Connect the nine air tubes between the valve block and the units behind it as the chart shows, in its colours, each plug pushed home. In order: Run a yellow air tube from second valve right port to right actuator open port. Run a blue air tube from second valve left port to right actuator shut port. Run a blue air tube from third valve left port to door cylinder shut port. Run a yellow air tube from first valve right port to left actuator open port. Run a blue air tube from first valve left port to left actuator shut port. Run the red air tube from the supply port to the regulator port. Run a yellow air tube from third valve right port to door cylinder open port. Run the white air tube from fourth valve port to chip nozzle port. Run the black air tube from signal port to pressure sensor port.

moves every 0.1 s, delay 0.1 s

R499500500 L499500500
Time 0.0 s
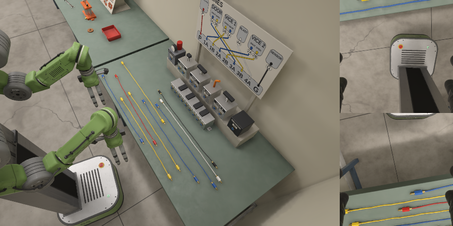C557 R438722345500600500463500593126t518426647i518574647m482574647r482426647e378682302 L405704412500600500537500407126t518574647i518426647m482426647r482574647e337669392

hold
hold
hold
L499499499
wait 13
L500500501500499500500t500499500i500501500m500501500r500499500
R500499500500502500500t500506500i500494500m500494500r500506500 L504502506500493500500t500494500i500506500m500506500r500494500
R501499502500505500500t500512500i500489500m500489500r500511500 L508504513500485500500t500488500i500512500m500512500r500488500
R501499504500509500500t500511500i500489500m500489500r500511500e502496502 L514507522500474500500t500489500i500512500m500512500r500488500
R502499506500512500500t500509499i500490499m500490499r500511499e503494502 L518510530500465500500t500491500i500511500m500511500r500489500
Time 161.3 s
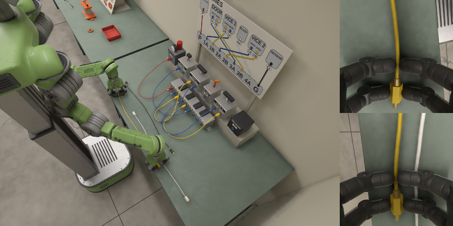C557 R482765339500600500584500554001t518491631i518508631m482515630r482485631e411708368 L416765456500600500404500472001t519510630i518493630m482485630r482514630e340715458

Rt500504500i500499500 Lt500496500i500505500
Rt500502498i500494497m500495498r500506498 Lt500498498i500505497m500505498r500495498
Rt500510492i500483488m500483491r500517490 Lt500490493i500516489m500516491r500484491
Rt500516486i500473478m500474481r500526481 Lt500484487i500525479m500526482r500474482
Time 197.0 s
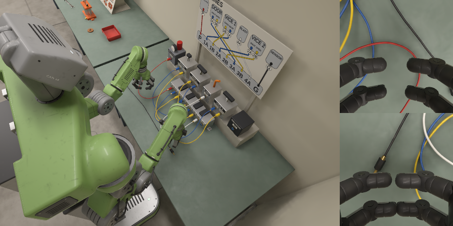C557 R505743362500600500553500585015t519483630i518514629m482514629r482486629e463704302 L454742455500600499400500497021t519518631i518481631m482481631r482519631e415698392

R490516493500519500500e493508490 L456519531501482500500e496508504
R490515493500519500500 L456519531501483501500
R490514494500518500500t500499500 L456518530500483501500
R491513495500516500500 L461516527501485501500
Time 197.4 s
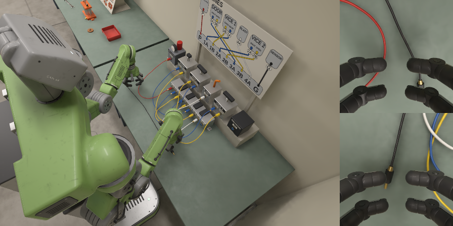C557 R501750360500600500573500568021t519482631i518518630m482518630r482482630e461708298 L436750468501600499404500473021t519518631i518481631m482481631r482519631e413701396

R493511495500514500500 L467513523501487501500
R495508496500510500500 L478509515501491501500
L489503507
L497500501501499500500
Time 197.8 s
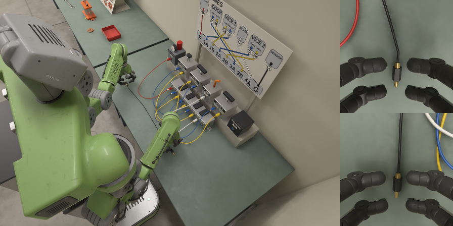C557 R499753359500600500581500559021t519481631i518518630m482518630r482482630e459711297 L428753474500600499407500463021t519518631i518481631m482481631r482519631e411703400

hold
hold
hold
L500499499
R500500499 L501499499
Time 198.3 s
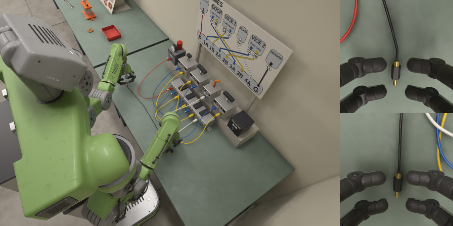C557 R499753359500600500581500559021t519481631i518518630m482518630r482482630e459711297 L428753474500600500407500463021t519518631i518481631m482481631r482519631e411704400

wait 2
R500499499
hold
R500501499501501500500 L500501499
R501511499501504500500 L499511499500502500500
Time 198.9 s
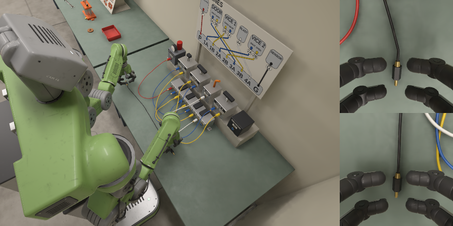C557 R499753359500600500581500558021t519481631i518518630m482518630r482482630e459711297 L429754474500600500407500463021t519518631i518481631m482481631r482519631e411704400

R502522500501508500500 L498522499500503500500
R501528500500507500500 L498527498501503500500
R500526500 L499525499
R499518499 L499516499
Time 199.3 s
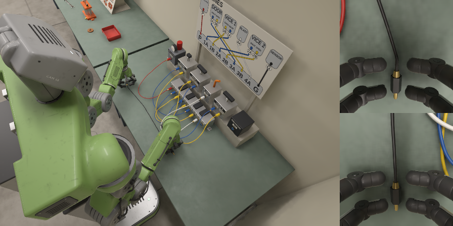C557 R500764360500600500585500552021t519481631i518518630m482518630r482482630e459716296 L428764474500600500406500467021t519518631i518481631m482481631r482519631e411708399

R500509498 L499508499
L499503498500500500500
R499502498
Rr500499501
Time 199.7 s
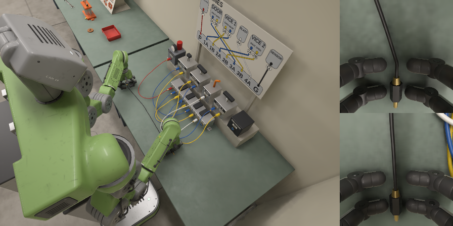C557 R500765360500600500585500552021t519482630i518518630m482518630r482482630e459717296 L428765474500600501406500467020t519518630i518482630m482481631r482518630e411708399

Lt499501500
Rt500503501i500498501m500498501r500502501 Lt499499500i500502500m500503500r500497500
Rt500505501i500496501m500496501r500504501 Lt500496500i500505500m500505500r500495500
Ri500495500
R500502499t500504500i500495500m500495500r500505500 Li500504500m500505500r500495500
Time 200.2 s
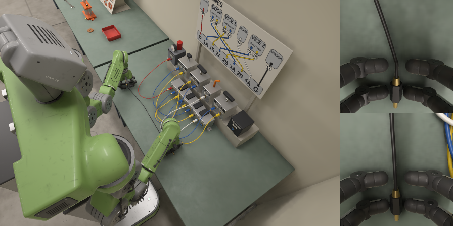C557 R500765360500600500585500552013t519486631i518515631m482516631r482485631e459717296 L428765474500600501406500467014t518515630i518485630m482485630r482515630e411709399

Rt500503500i500495500m500495500r500505500 Lt500497501i500504501m500500501r500498501
Rt500503500i500495500m500500501r500500501 Li500504501r500501501
Rt500503500i500495500m500501500r500499500 Lt500497500i500504500m500499500r500501500
R499502499500500500500t500503500i500495500 Lt500496500i500505500
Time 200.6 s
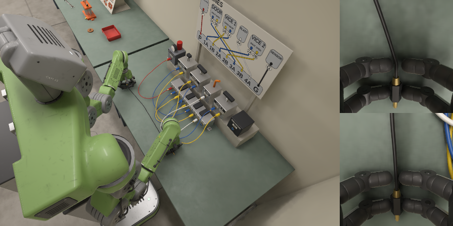C557 R500765360500600500585500552003t519490630i518509630m482514630r482486630e459717296 L428765474500600501406500467005t518511630i518490630m482485630r482514630e411709399

Rt500504500i500495500 Li500505500
Ri500495500 Lt500497500
Rt500504500i500495500 Lt500497500i500505500
Rt500499500i500499500m500499500
Rt500507495i500488492m500488494r500512494 Lt500496500i500505500
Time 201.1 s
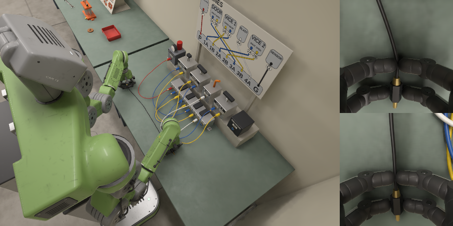C557 R500764360500600501585499552000t519492631i518507631m482515631r482485631e459717296 L428765474500600500406500467000t518509631i518493631m482485630r482515630e411708399

Rt500514489i500478483m500477485r500522485 Lt500497498i500506497m500506497r500494497
Rt500519485i500472476m500472479r500528479 Lt500490493i500517489m500518490r500482490
R500501499 Lt500483486i500526478m500527481r500474481
R500500499t500517488i500475480m500476483r500526483 L500501498t500482486i500527477m500527480r500473480
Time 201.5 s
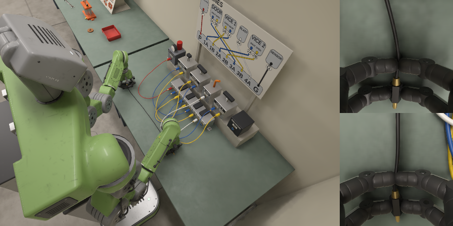C557 R500765360500600500585500552000t519495628i518504628m482512628r482488628e459717296 L428765474500600500406500467000t518507629i518497628m482488628r482512628e411709399

R499494500t499513491i500479485m500478486r500523486e500493500 L500493497t500484488i500523481m500525483r500475483e500502499
R499486501t499511493i500482488m500482489r500520489e501492501 L501483496t500487491i500520484m500522486r500478486
R499475503i500481487m500481489e503490505 L505468497t500486491i500521484r500477486e500496500
R500466505501499500500t500512492i500480486m500480488r500521488 L509460495500502500500t500486490i500522483m500523485r500476484
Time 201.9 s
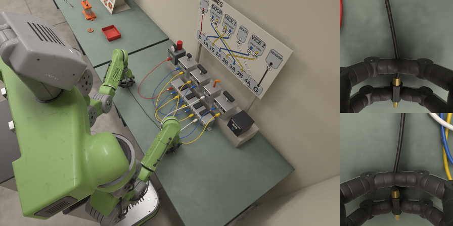C557 R500758361500600500585499552000t518494629i518504629m482511629r482488629e459714297 L430757473500600501406500467000t519506629i518497629m482488629r482512629e411708399

R505460504501495500500t500513490i500479484m500479486r500522486 L519459487500506501500t500485489i500523481m500524484r500475483
R511458503502490499500t500514489i500478483m500478485 L529464477500509502500t500484488i500524480m500525482
R518463500503486499500r500523484 L538474469501512503500m500526482r500474482
R522471497503484499500t500515489i500477482m500477484r500524484 L542483466501514504500t500483487i500525479m500526481r500473481
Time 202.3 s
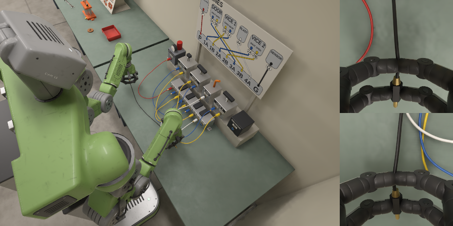C557 R505742362501600504576496564000t518494630i518504630m482511629r482488629e462707300 L442744464497600503402497480000t519506629i518497629m482488629r482512629e413703395

R523477495503484500500i500476481r500524483 L543488464500514504500i500526478m500527480r500473480
R523480495503484499500t500516488m500476483r500525483 L543489464500514503500
R523482495504483499500i500475480m500475482r500526482 L542489463500514503500
R523483494504483499500t500517487i500474479r500526481 L541489462500514503500
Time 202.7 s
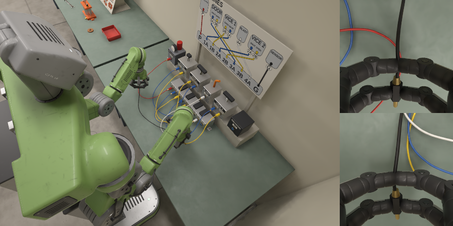C557 R514735361500600508562493578000t518494630i518504629m482511629r482488629e465701302 L457740451492600505400493498000t519506629i518497629m482488629r482512629e416700390

R523484495504483499500m500474481r500527481 L540489462500513503500
R523486495503483498500t501517486i500473478m500473480r500527480 L540490461500513502500
R524489496503483498500t501518486i500473477r500528479 L539490461501513502500
R525492497503484499500 L539491460501514502500
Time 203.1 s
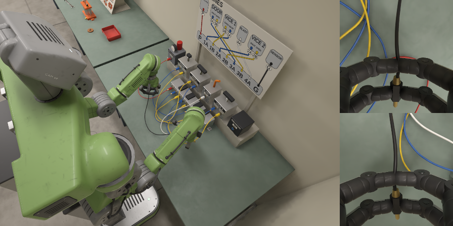C557 R525729359499599514538488592000t519495629i518504629m482511629r482488629e470697304 L475736433489599509403487518000t519506629i518497629m482488629r482512629e420697388

R526494498504484499500t499518486 L538493459500514503500
R526497498504484498500 L537495458500513503500
R526500499504483498500 L537499457500513502500
R526502500504483499500 L536502457500514502500
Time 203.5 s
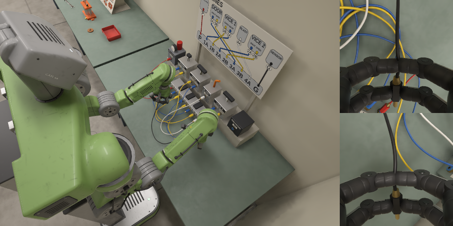C557 R534728358497598518518483597000t518495629i518504629m482511629r482488629e477694307 L489734418486598512408483534000t519506629i518496629m482488629r482512629e427693386

R527503500504483499500 L535504457500514503500
R527504500504484498500e520492506 L534506457501514503500
R526504500504484498500 L534506456501514502500
R523504500504484498500 L533506455500514502500
